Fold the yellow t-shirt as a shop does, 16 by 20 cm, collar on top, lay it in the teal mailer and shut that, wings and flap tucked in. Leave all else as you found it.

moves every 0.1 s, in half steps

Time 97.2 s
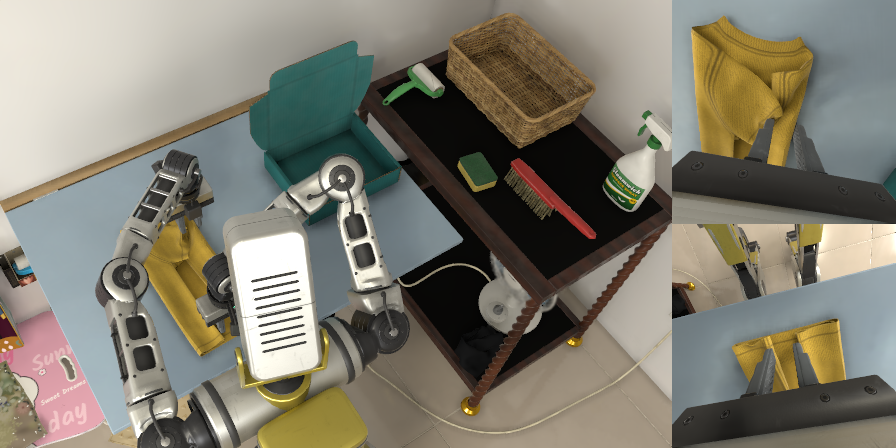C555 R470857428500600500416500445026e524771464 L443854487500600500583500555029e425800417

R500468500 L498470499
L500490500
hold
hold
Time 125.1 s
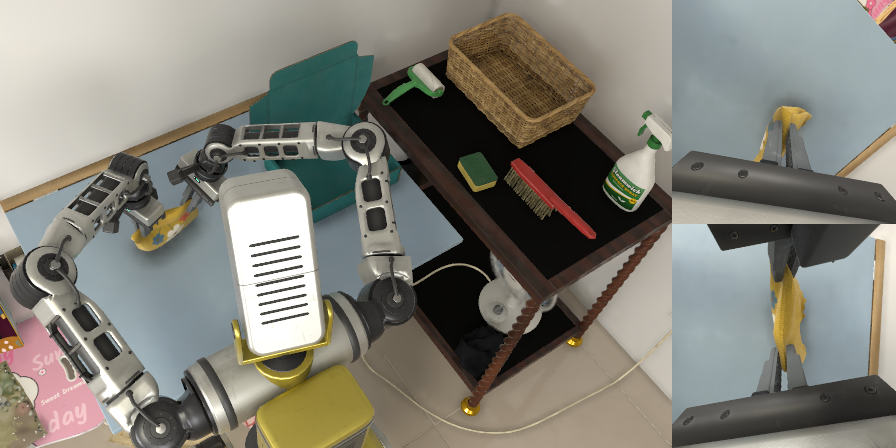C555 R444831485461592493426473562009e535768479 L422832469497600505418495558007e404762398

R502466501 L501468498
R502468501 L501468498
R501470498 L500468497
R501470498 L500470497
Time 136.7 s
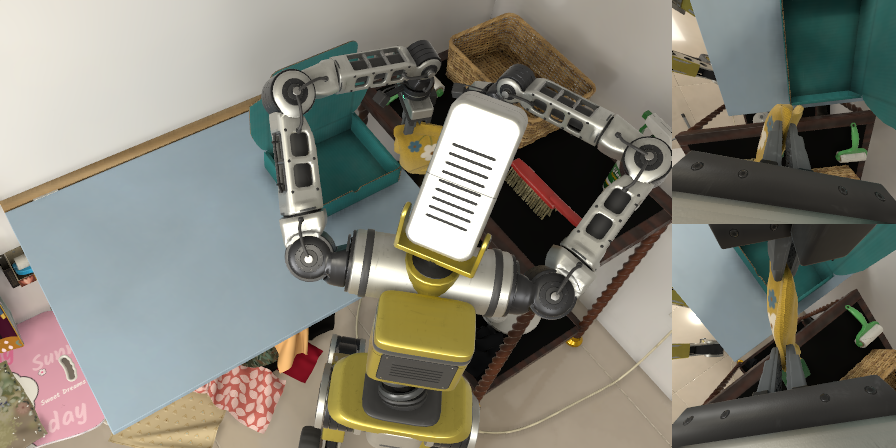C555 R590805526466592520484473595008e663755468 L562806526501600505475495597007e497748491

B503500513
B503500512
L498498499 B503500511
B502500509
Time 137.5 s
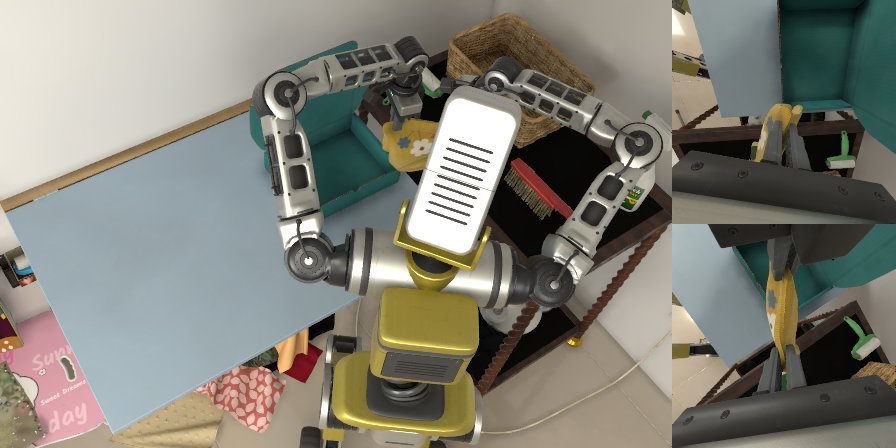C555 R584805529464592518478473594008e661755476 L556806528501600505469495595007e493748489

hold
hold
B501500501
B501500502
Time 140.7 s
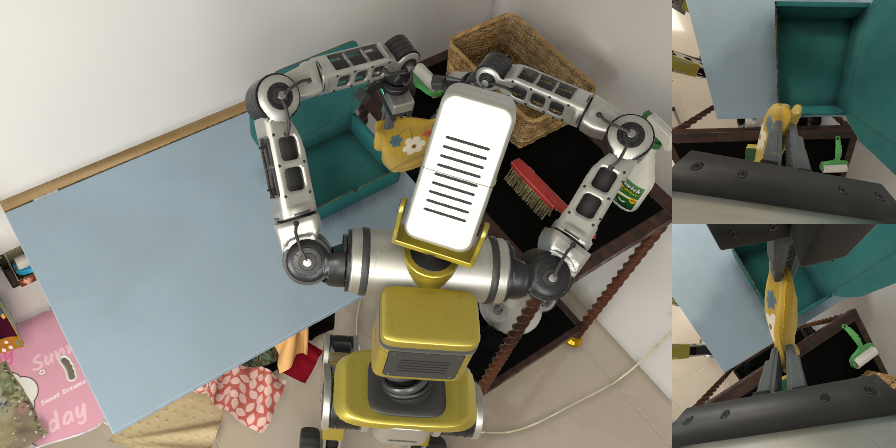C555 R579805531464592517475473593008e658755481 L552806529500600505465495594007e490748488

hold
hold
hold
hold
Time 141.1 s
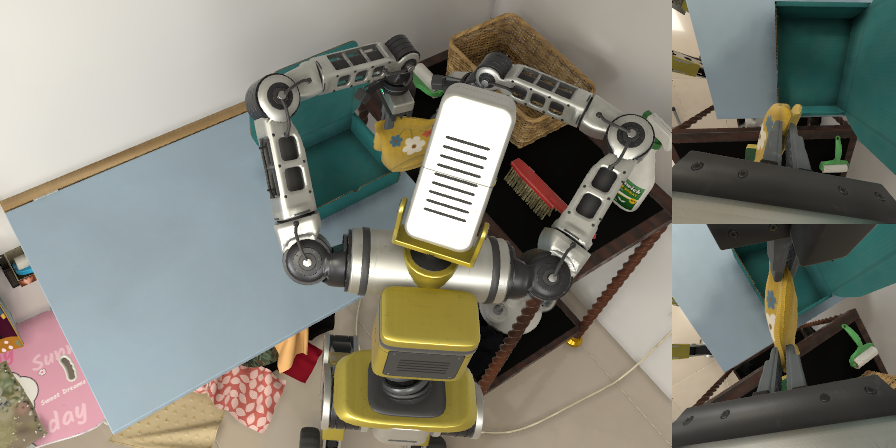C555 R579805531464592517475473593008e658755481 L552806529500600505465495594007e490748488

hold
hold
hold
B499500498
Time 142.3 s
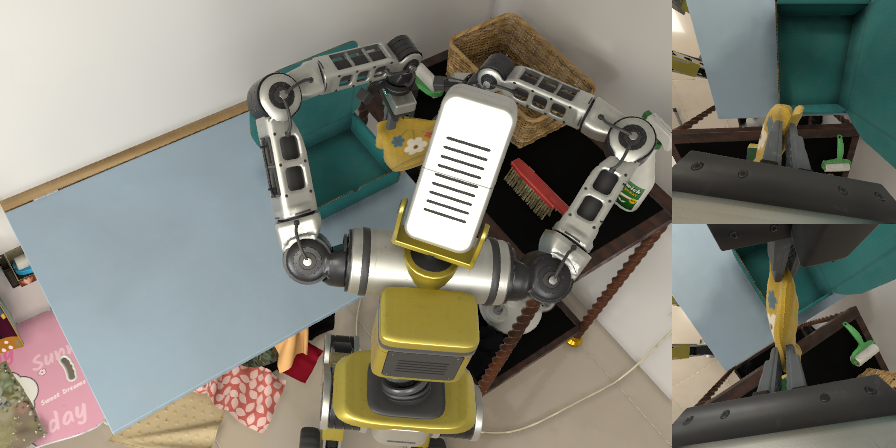C555 R580805530464592517476473593008e658755479 L553806529500600505467495594007e491748488

R503500500
hold
hold
hold
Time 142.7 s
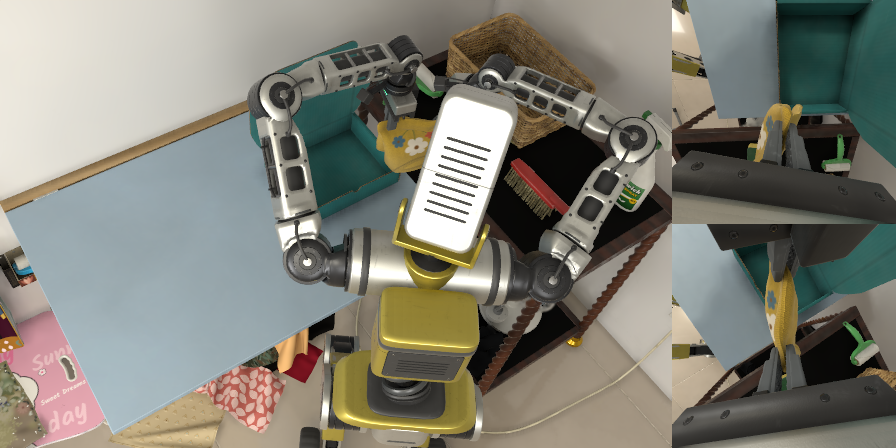C555 R580805530464592517476473593008e659755479 L553806529500600505467495594007e491748489

hold
hold
hold
hold
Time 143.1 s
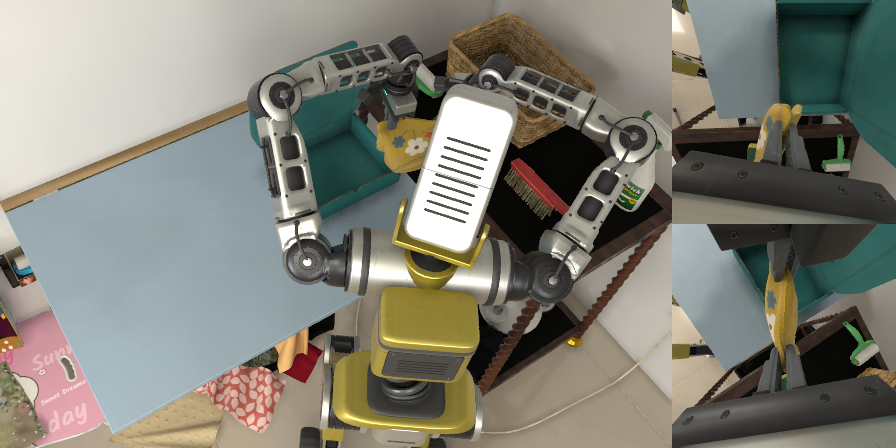C555 R580805530464592517476473593008e659755479 L553806529500600505467495594007e491748489

hold
hold
hold
hold
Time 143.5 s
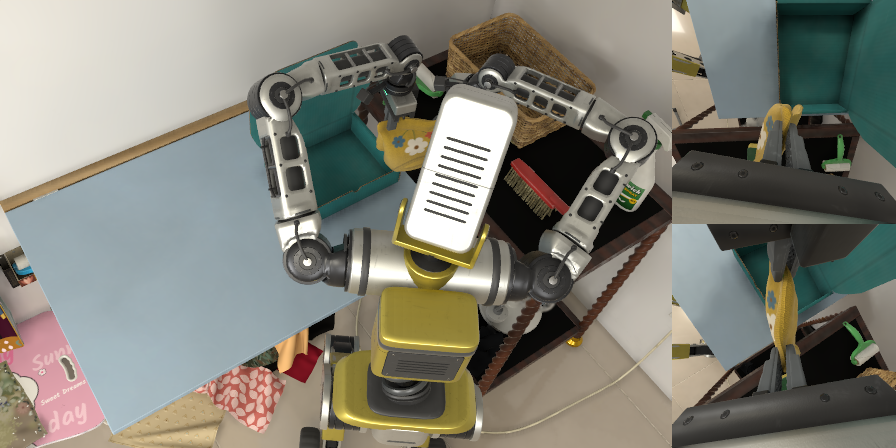C555 R580805530464592517476473593008e659755479 L553806529500600505467495594007e491748489

hold
hold
hold
hold
B500500501
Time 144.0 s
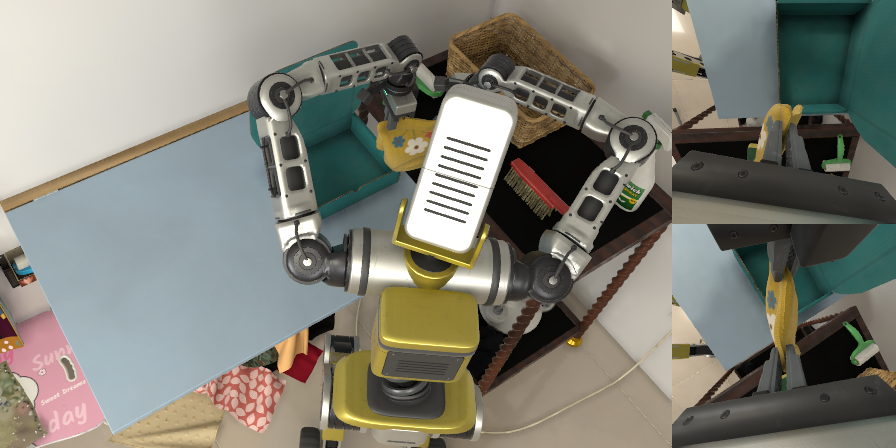C555 R580805530464592517476473593008e659755479 L553806529500600505467495594007e491748489

B500500509
B500500525
R497500500 B500500542
L497500500 B500500555
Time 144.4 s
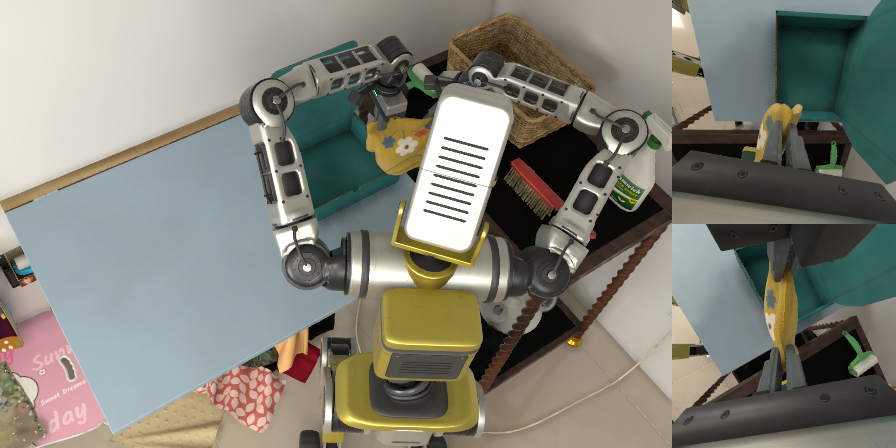C555 R572805531463592515470473591008e654755485 L545806528500600505460495592007e486748483

B500500560
L498500499 B500500557
B500500547
B500500532
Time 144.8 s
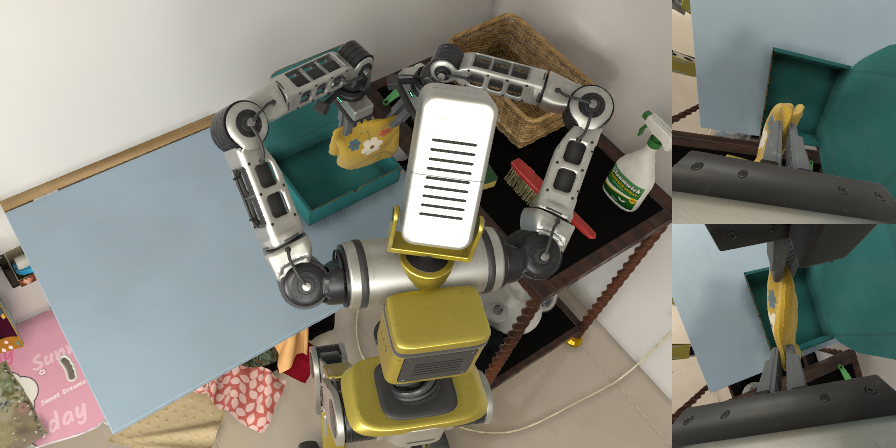C555 R552805531461592508454473585008e641755499 L526806523499600505445495583007e476748469

B500500515
R504500501 L502498501
hold
L502500501
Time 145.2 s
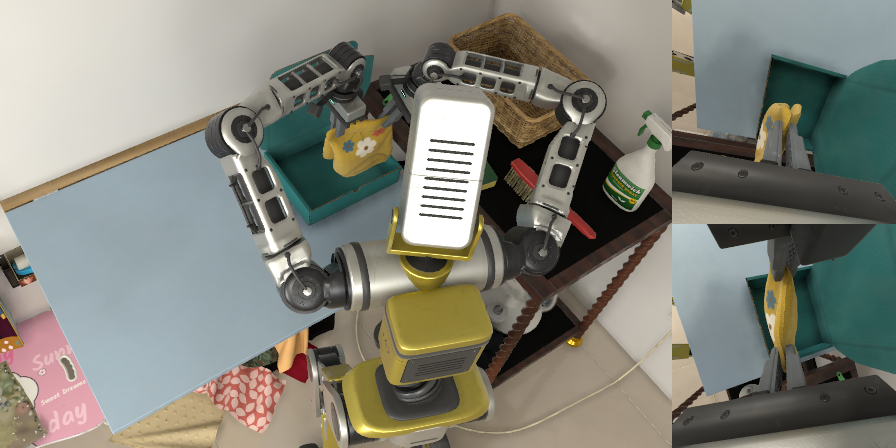C555 R550805530461592507452473584008e639755501 L524806522499600505443495582007e475748466

hold
hold
R500500500500500500500
hold
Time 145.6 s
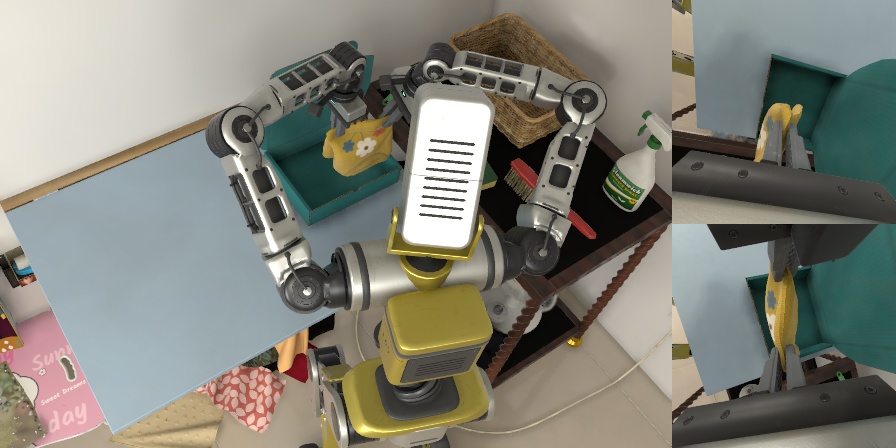C555 R550805530461592507453473584008e639755501 L524806522499600505443495582007e475748467

hold
hold
hold
hold
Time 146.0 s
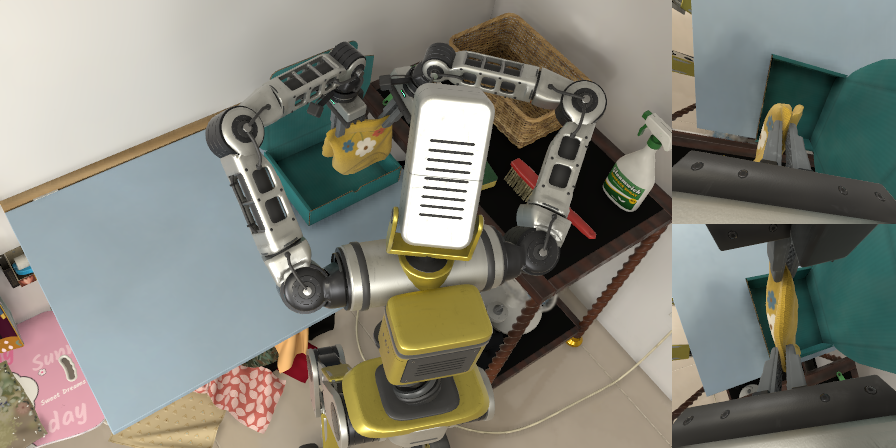C555 R550805530461592507453473584008e639755501 L524806522499600505443495582007e475748466

hold
hold
hold
Re502514507
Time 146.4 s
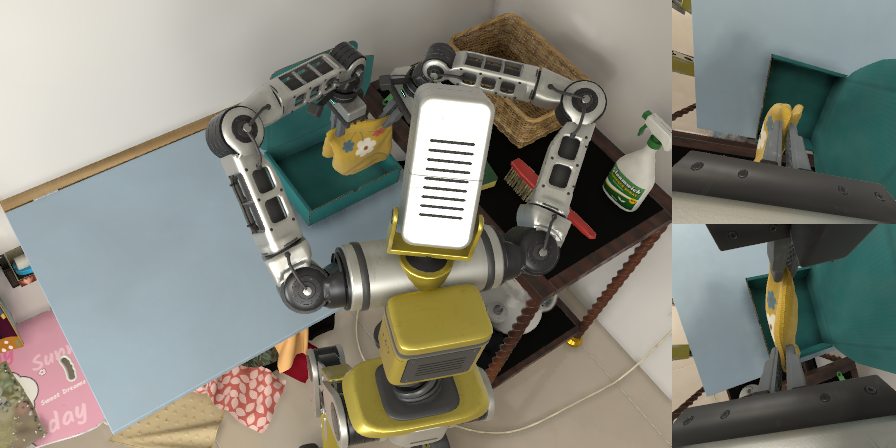C555 R550805530461592507453473584008e639755501 L524806522499600505443495582007e475748467

Re505532516
Re505544524
R500500500e503546522
Re499546522
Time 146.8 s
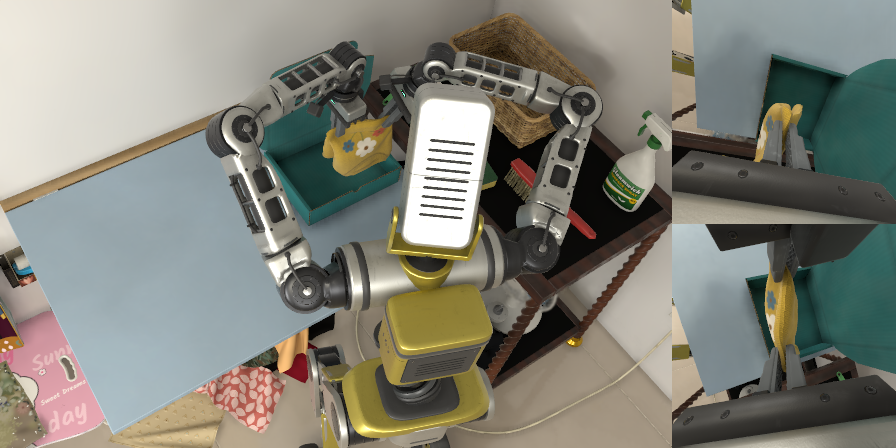C555 R550805530461592507453473584008e640763506 L524806522499600505443495582007e475748466

Re497548520
Re496548519
R497500498500504500500e490540517 L493498502500504500500
R485498494498512499500e480520513 L479496504497514500500
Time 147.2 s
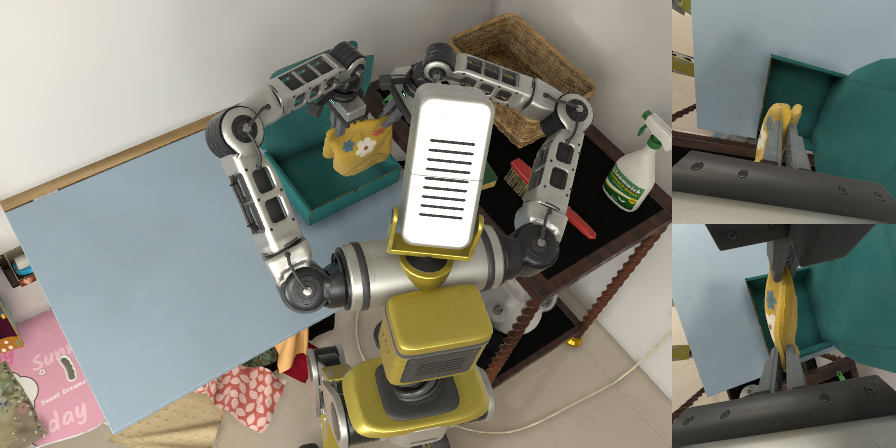C555 R550805530460592507453473584008e639773510 L524806522499600505443495582007e475748466

R476496489498518496500 L468494506496522499500
R472496487497522498500 L464496508496524499500
R474498485497524500500 L467498508497522500500
R474498485497522500500 L470498507497522500500
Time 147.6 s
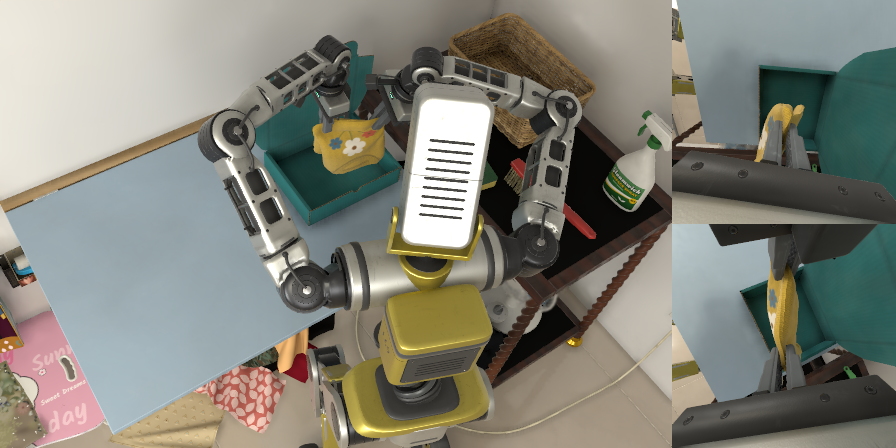C555 R544805527463592512468476592008e633771511 L517805524500600502459498591007e471751466

R472496484496522499500 L470496507496522499500
R469498484496522499500 L468498506494522501500
R472498484497522500500 L469498504496522502500
R472498484497522500500 L471498506496522502500
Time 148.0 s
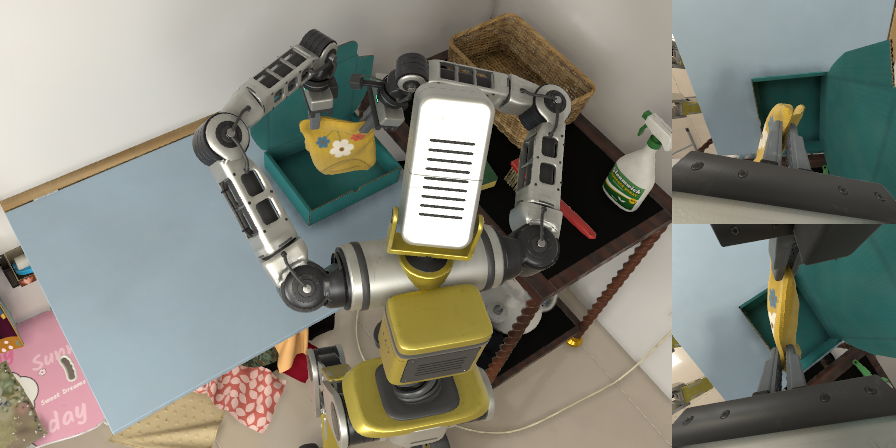C555 R537804524465593515484478596008e626768511 L510804525500600499475501597007e468753466

R470498483497522500500 L471500506497522500500
R469500482494522501500 L470500503497522500500
R470500480494522501500 L472498501496522502500
R470500480497522500500 L473498502496522502500
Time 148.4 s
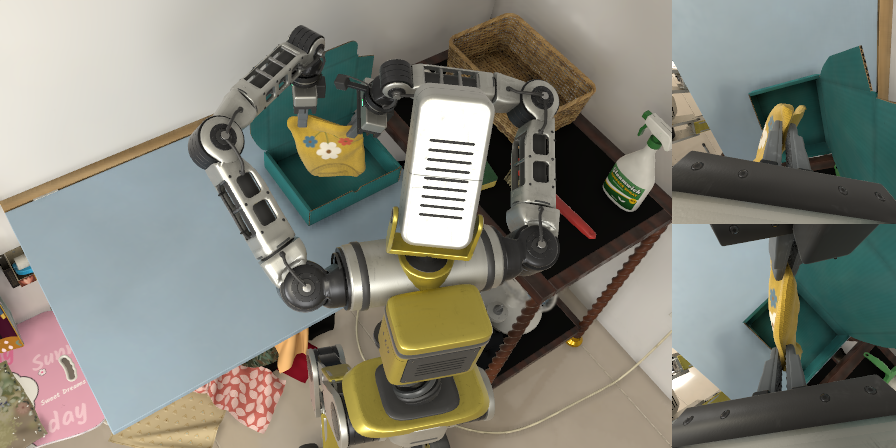C555 R530804520468593518501482598008e619765511 L503804526499600496492504600007e466755466

R470500480497522500500 L473500502496522502500
R467500478496524502500 L473500500496522502500
R465500476496524502500 L474500498496524502500
R465500476496524502500 L471500496498524503500
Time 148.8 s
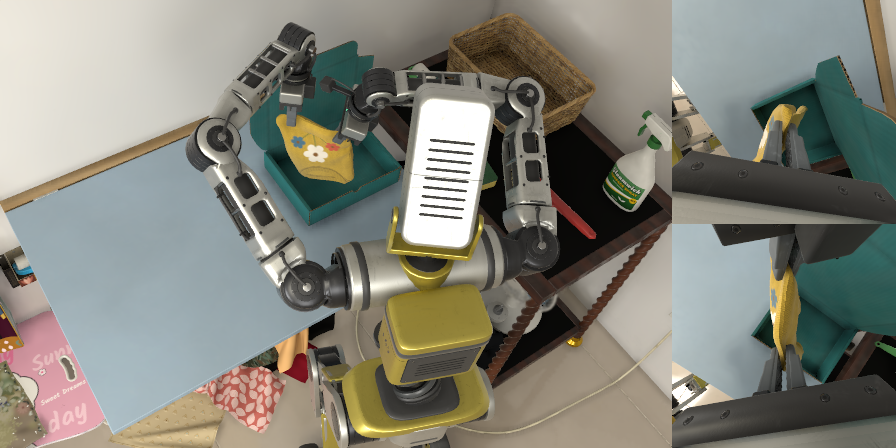C555 R523804515470593521518484597007e610762509 L498804526497600493510507599007e465757466

R464500475496524502500 L470502497498524503500
R462500474496524502500 L471502496495524504500
R462502474496524502500 L471502496495524504500e495498494
R460502473498524503500 L474502495498524503500
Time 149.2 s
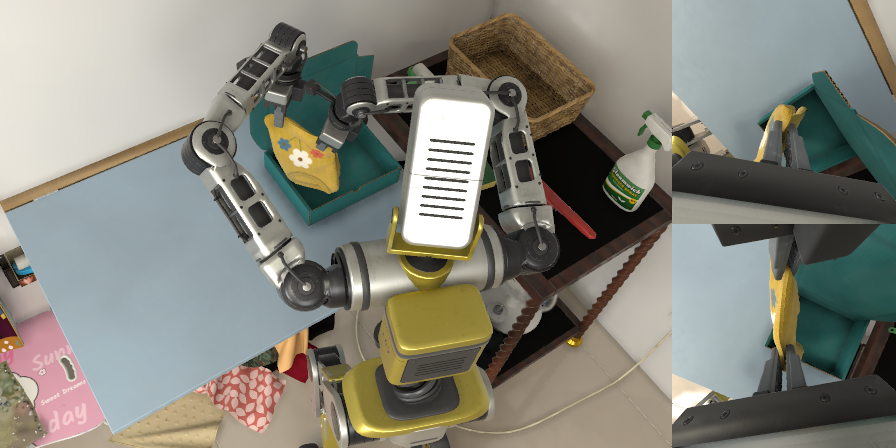C555 R514804510473593523536488592007e601760506 L491805525494599491528510595007e463758465

R460500473498522503500 L475500494498522503500
R461500476496522505500 L475500494498522503500
R464502478495522504500 L476502495496522505500
R467502478496520502500 L479502494496520505500
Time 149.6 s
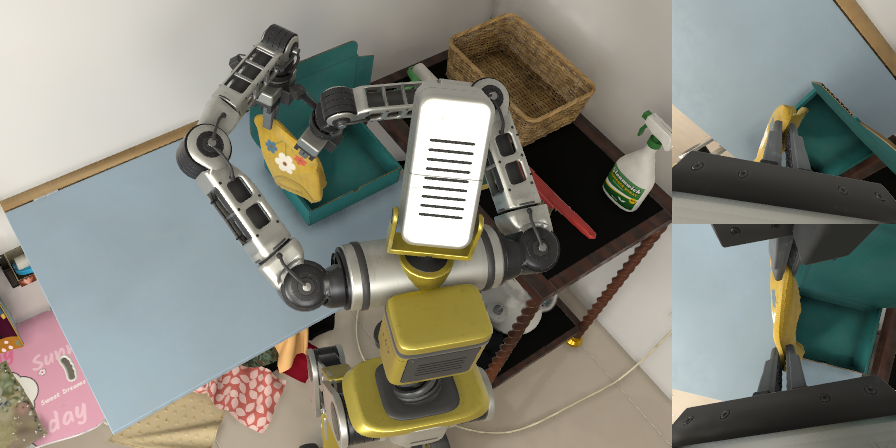C555 R506804505474593525552491585007e591758502 L486805523490599491543513589007e461758463

R470502480498518503500 L479502494498518503500
R472502484496516505500 L481502496498516503500
R475504486496514505500 L485504496498514503500
R478504486498512503500 L487504498496512505500
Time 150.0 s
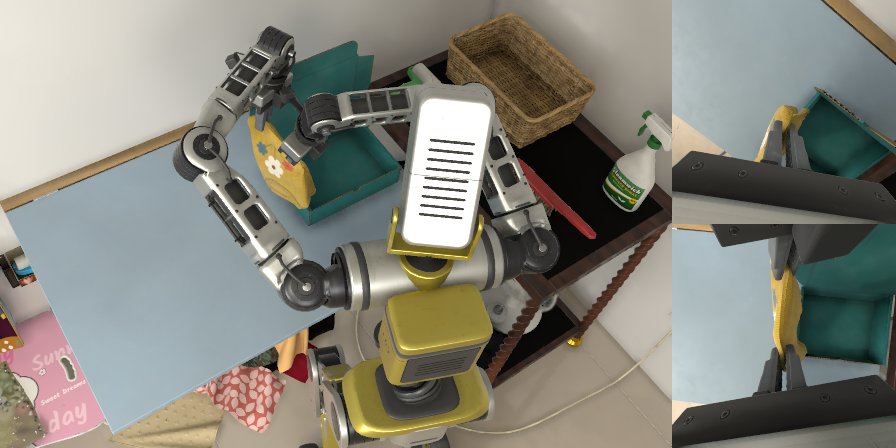C555 R500805501475593526562495578007e584758499 L482806522486599490554516583007e459759462

R480506487498512503500 L487506498496512505500
R481508488496510505500 L490508497499512504500
R483510490496510505500 L491510498499510504500
R484510491498510503500 L491510498498508503500
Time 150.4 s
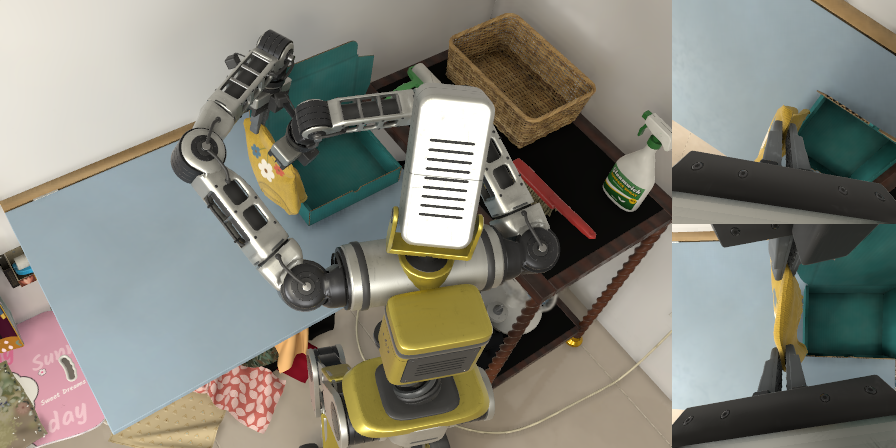C555 R495807499475593527569498572007e580759497 L479807521482598489560519578007e459760462

R486512492498508503500 L493512500498508503500
R488512493496506505500 L493512500499508504500
R492510494 L496510499499506504500
hold
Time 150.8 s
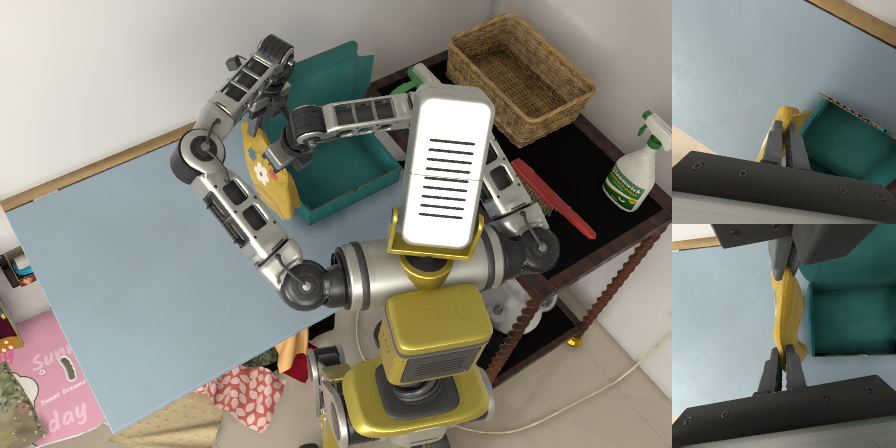C555 R493809498473593527573501569007e578760496 L478810521479597489564522574007e458760462

hold
hold
R500500500
hold
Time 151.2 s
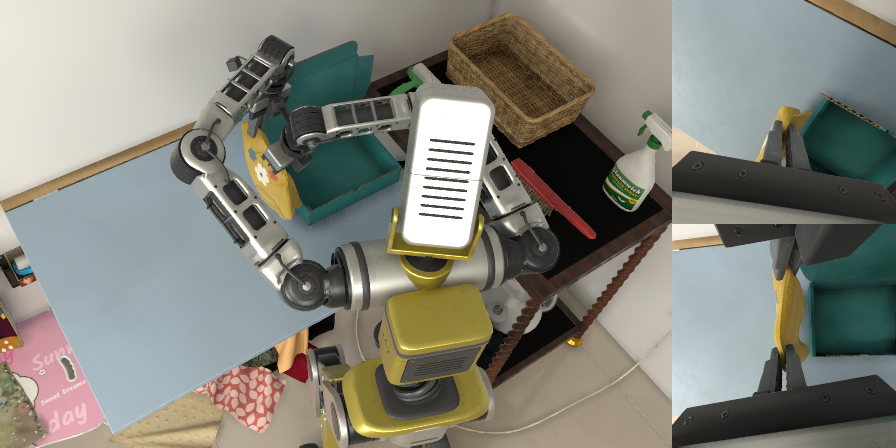C555 R493809498473593527572501569007e578760496 L478810521479597489564522574007e458760462

hold
L499500502
hold
hold
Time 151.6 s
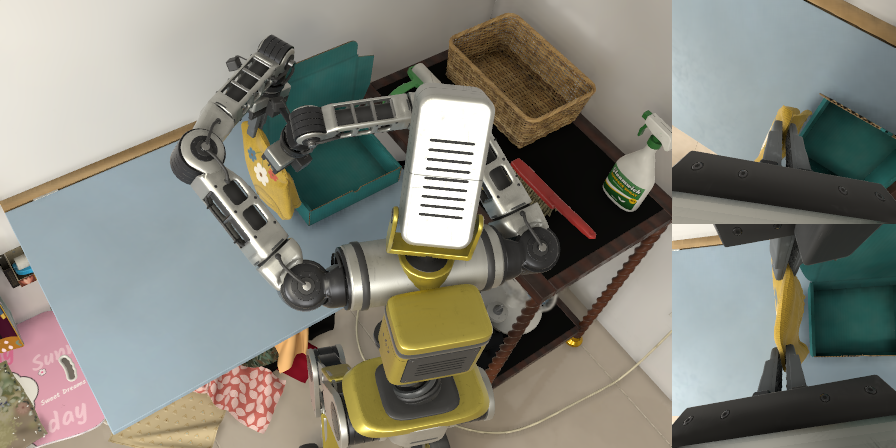C555 R493809498473593527572501569007e578760496 L478810521479597489564522574007e458760462

R501500498500502500500
hold
R500508500 L499506502
R499522502 L500516503
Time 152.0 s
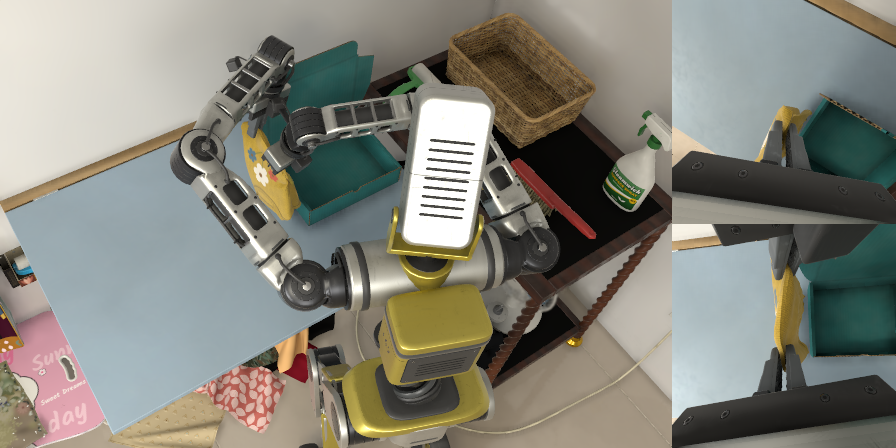C555 R493811498473593527573501569007e578760496 L478811521479597489564522574007e458761462

R500532503 L499524504
R502534504 L501524506
R505532504 L502522507
R505530504 L504520505
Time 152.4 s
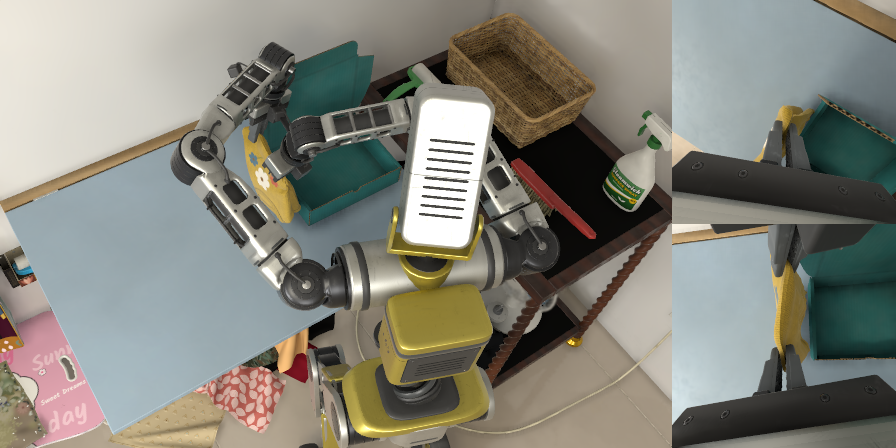C555 R493817499473593527573501569007e578763498 L478815522479597489564522574007e458763464

R506526505 L505516506
R506520505 L505514506
R511516506 L510514507
R514514508 L513512510
